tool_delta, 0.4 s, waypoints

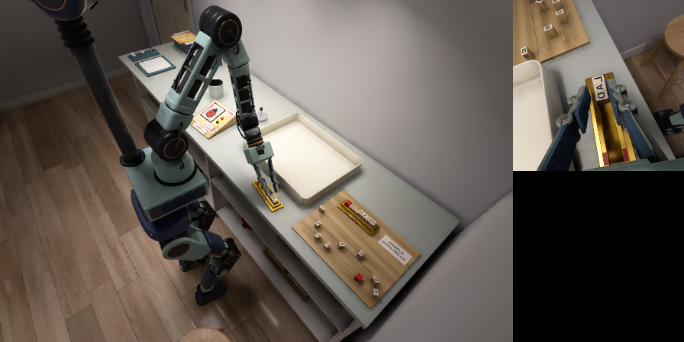R 81 845 643, 35 72 -60, -87 1 -49, 28. Base. Camera 1714, 2 75 66, 100 -3 0

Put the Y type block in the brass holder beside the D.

R574490536509500490498 B500500500
